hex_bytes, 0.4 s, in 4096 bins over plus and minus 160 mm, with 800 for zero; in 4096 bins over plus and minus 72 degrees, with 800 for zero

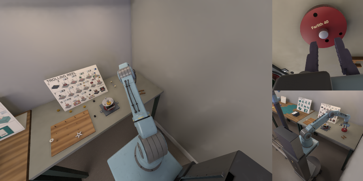R -102 651 783, 0 100 -1, 88 0 48, 29. Base. Camera 1513, 0 70 71, 100 0 0

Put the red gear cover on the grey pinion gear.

808813868800800800985800800800
